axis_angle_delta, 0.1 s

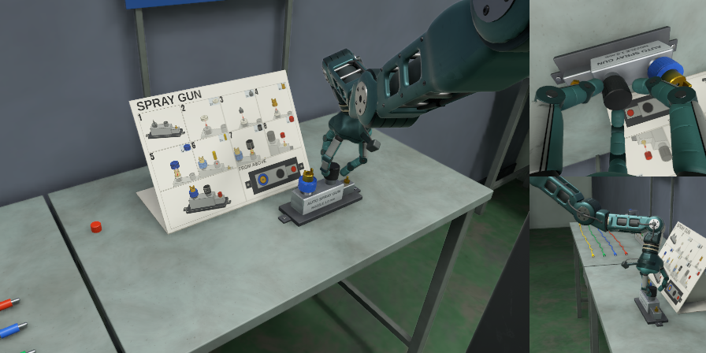R 606 -43 956, 7 23 -97, 29 93 24, 42, tips 0 -29 152, 26 15 152, -26 15 153. Base. Camera -253 303 1498, 83 -17 -54, -18 -98 4

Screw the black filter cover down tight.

position: 0.0 0.1 0.0; rotation: 0.00 -0.01 1.00 28.0; gripper: 4.2; thumb: 0.0 0.1 0.0; index: 0.0 0.0 0.0; middle: 0.0 0.0 0.0
base: 0.0 0.0 0.0
